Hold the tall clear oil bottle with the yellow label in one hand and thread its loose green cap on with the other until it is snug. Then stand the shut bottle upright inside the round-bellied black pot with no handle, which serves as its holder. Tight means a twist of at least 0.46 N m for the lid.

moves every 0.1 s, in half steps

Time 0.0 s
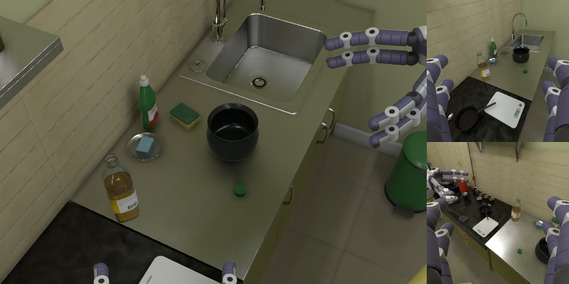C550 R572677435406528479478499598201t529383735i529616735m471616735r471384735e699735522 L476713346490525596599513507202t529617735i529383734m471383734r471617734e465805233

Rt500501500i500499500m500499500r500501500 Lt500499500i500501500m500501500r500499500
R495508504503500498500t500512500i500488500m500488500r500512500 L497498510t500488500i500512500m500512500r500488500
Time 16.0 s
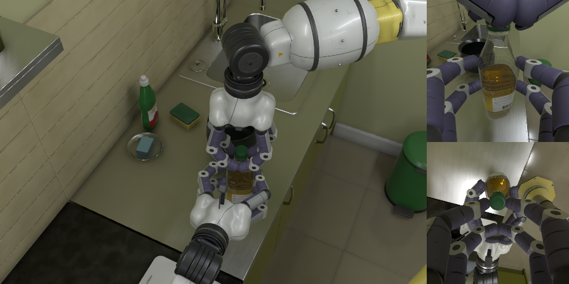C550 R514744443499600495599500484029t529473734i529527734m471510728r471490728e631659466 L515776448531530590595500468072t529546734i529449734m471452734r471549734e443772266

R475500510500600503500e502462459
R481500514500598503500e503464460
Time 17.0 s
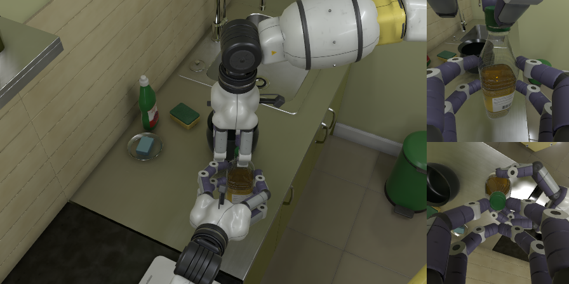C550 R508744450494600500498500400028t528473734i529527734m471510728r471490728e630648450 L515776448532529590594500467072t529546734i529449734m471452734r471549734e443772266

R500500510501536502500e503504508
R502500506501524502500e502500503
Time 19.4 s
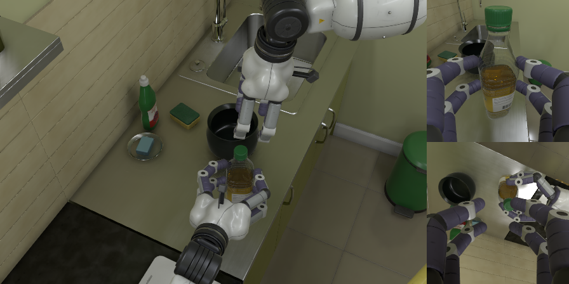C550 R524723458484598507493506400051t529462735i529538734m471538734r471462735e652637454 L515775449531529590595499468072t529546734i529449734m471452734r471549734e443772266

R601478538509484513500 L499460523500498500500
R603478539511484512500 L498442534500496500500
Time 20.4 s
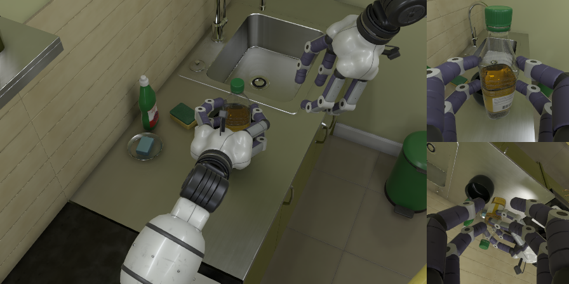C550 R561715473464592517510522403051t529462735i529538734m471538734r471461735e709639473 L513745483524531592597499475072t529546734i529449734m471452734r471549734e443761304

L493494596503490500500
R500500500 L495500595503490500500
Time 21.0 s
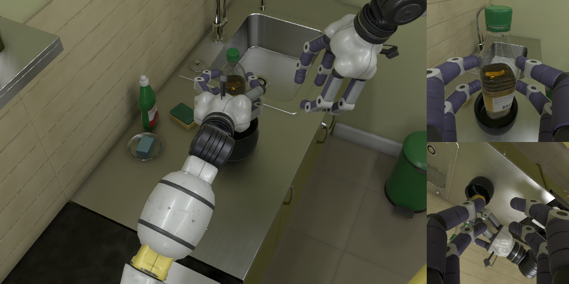C550 R561715473466592517510521403051t529462735i529538734m471538734r471461735e707639473 L511746513517531594598499483072t529546734i529449734m471452734r471549734e452761331

L496498542
L499500523
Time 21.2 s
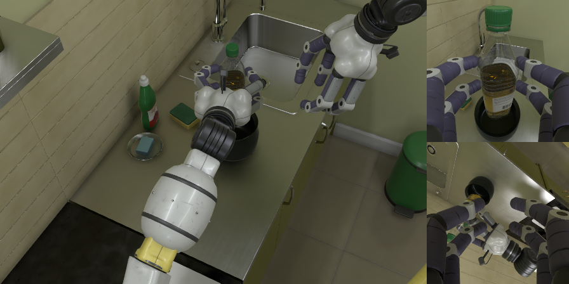C550 R561715473466592517510521403051t529462735i529538734m471538734r471461735e707639473 L511746517516531594599499484072t529546734i529449734m471452734r471549734e454761336

L497498510503496500500
hold
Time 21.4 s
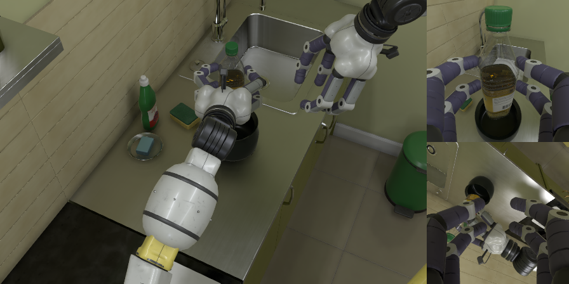C550 R561715473465592516510521403051t529462735i529538734m471538734r471461735e707639473 L511746518515530594599499485072t529546734i529449734m471452734r471549734e455762337

L500498497
hold
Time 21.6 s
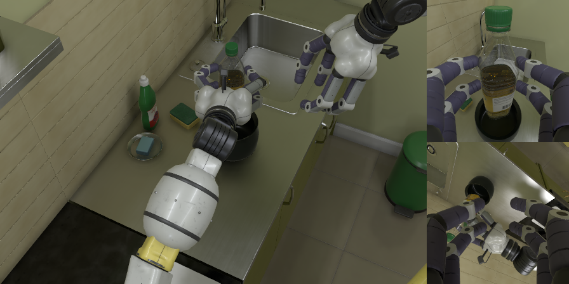C550 R561715473465592516510521403051t529462735i529538734m471538734r471461735e708639473 L511746518514530594599499485072t529546734i529449734m471452734r471549734e455762337

hold
L502506496
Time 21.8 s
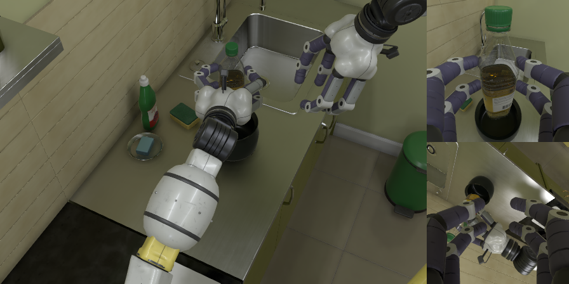C550 R561715473465592516510521403051t529462735i529538734m471538734r471461735e708639473 L511746518514530594599499485072t529546734i529449734m471452734r471549734e455762337

L504518495
L504540492
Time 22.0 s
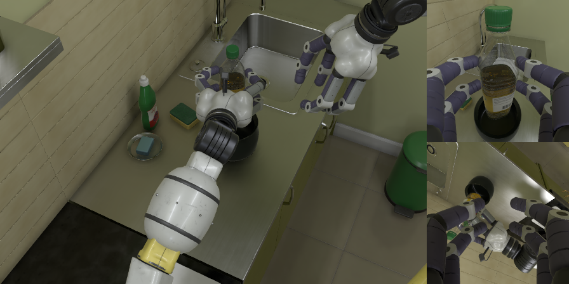C550 R561715473465592516510521403051t529462735i529538734m471538734r471461735e708639473 L511749517514530594599499485072t529546734i529449734m471452734r471549734e455764336

L503556493t500484497i499528493r499475495
L502570496
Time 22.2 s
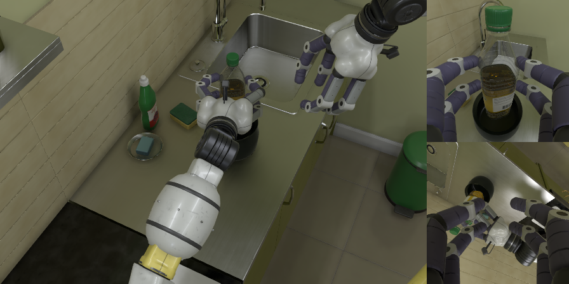C550 R561715473465592516510521403051t529462735i529538734m471538734r471461735e708639473 L511756516514530594599499486072t529547734i529449734m471452734r471550734e455768335

L502568499
L503572498e504538485
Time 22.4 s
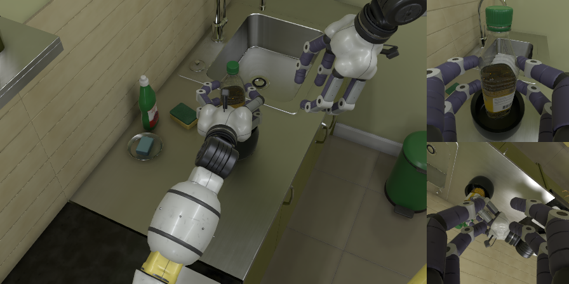C550 R561715473465592516510521403051t529462735i529538734m471538734r471461735e708639473 L511764516514530594599499485072t529547734i529449734m471452734r471550734e456773333

L502570499
L502564499
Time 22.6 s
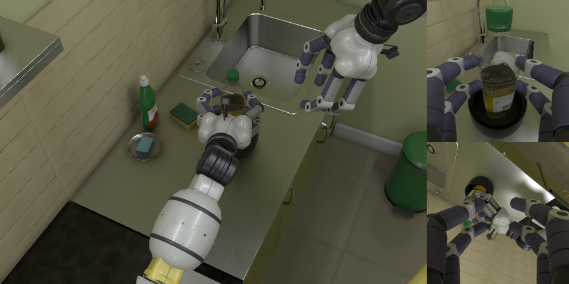C550 R561715473465592516510521403051t529462735i529538734m471538734r471461735e708639473 L511770516514529595599499485072t529547734i529449734m471452734r471550734e456777332

L502556499
L500538497
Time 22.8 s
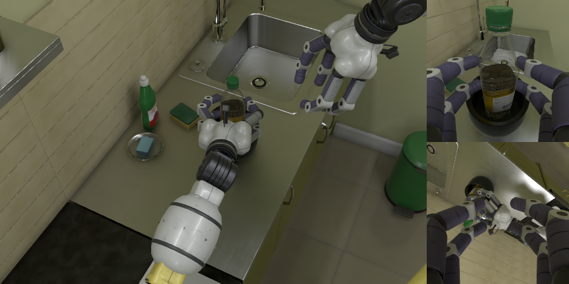C550 R561715473465592516510521403051t529462735i529538734m471538734r471461735e708639473 L512778516514529594599499485072t529547734i529449734m471452734r471550734e457781331

L500524497
L499512498
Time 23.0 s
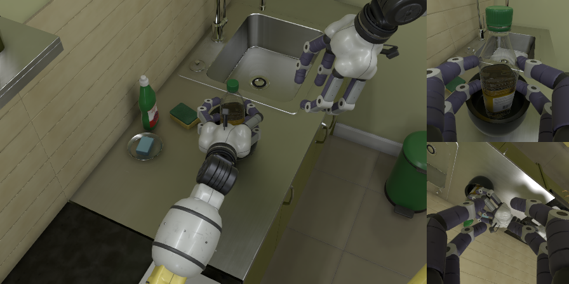C550 R561715473465592516510521403051t529462735i529538734m471538734r471461735e708639473 L512781516514529595599499485072t529547734i529449734m471452734r471550734e458783330

L500510500
L502506499
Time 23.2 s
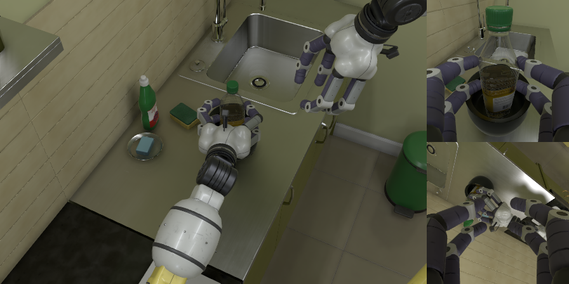C550 R561715473465592516510521403051t529462735i529538734m471538734r471461735e708639473 L511782516514530594599499485072t529547734i529449734m471452734r471550734e458784330

L502506499
hold
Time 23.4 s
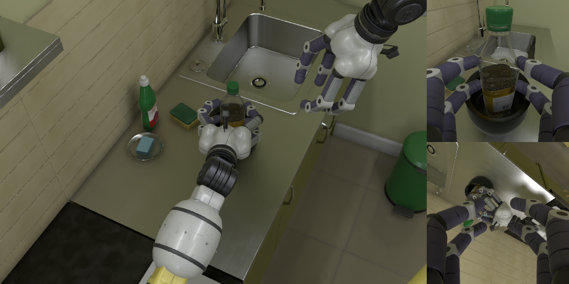C550 R561715473465592516510521403051t529462735i529538734m471538734r471461735e708639473 L512782516514529595599499485072t529547734i529449734m471453734r471550734e458784330

hold
L500504500t500490498i500515497m500515497r500485498
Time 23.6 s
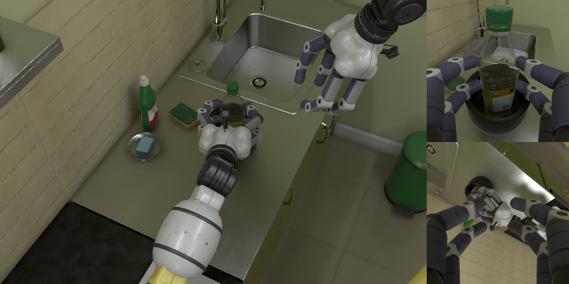C550 R561715473465592516510521403051t529462735i529538734m471538734r471461735e708639473 L512782516514529594599499485072t529547734i529449734m471452734r471550734e458784330

Lt500499500i500501500m500501500r500498500
Lt500502500i500498500m500498500r500502500
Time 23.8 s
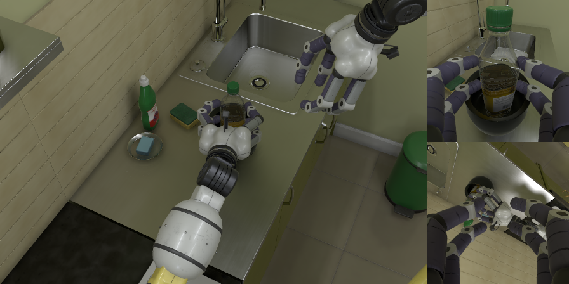C550 R561715473465592516510521403051t529462735i529538734m471538734r471461735e708639473 L512782516514529594599499485075t529549735i529448734m471451734r471552735e458784330

Lt500503500i500497500m500497500r500503500
Lt500509500i500492500m500492500r500508500
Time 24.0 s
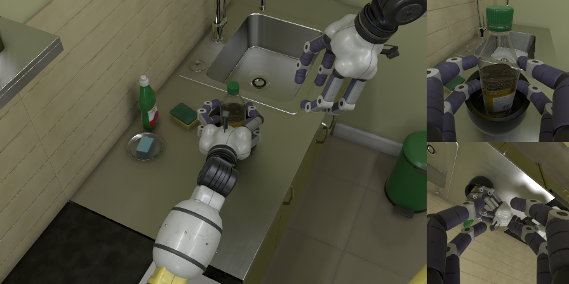C550 R561715473465592516510521403051t529462735i529538734m471538734r471461735e708639473 L512783516514530594599499485080t529551735i529446734m471449734r471554735e458785330

Lt500518499i500483500m500483500r500516499
Li500489500m500486500r500515499
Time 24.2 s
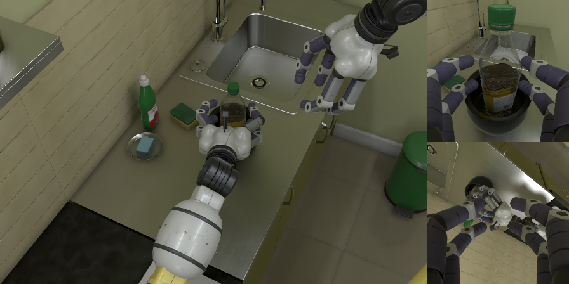C550 R561715473465592516510521403051t529462735i529538734m471538734r471461735e708639473 L512783516514530594599499485103t529564734i529435734m471439734r471564734e458785330

Lt500506500i500496500m500493500r500506500
Lm500497500r500499500
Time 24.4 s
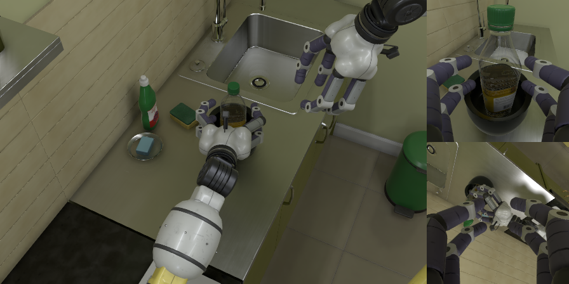C550 R561715473465592516510521403051t529462735i529538734m471538734r471461735e708639473 L512783516514530594599499485107t529567734i529434734m471436734r471568734e458785330

Lm500498501r500497501
L498498494
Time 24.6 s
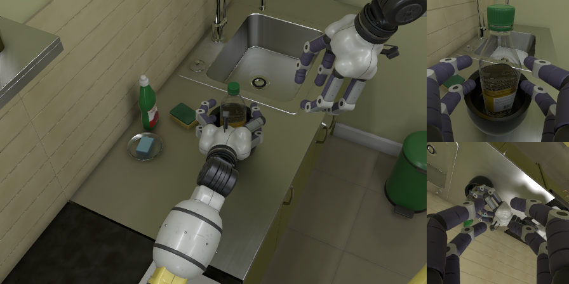C550 R561715473465592516510521403051t529462735i529538734m471538734r471461735e708639473 L512783516514530594599499485106t529566735i529434734m471435734r471566734e458785330

L496492481m500497501
L492484459
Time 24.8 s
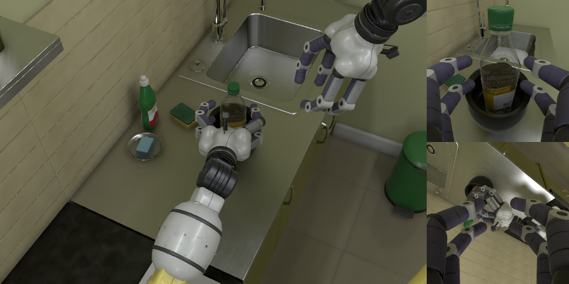C550 R561715473465592516510521403051t529462735i529538734m471538734r471461735e708639473 L511782513514530594599499486106t529566735i529434734m471434735r471566735e457785328

L489472434m500500499
L488462415m500501500
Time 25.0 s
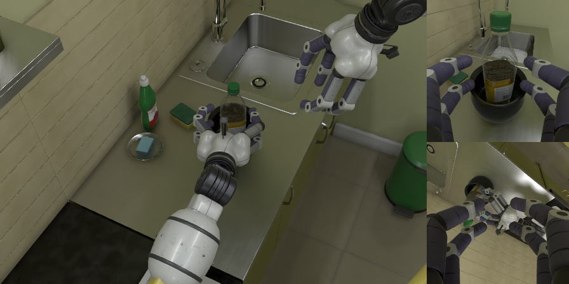C550 R561715473465592516510521403051t529462735i529538734m471538734r471461735e708639473 L510778505514529595599499486106t529566735i529434734m471434735r471566735e455784323

L487452408m500501500
L488448412e462460424
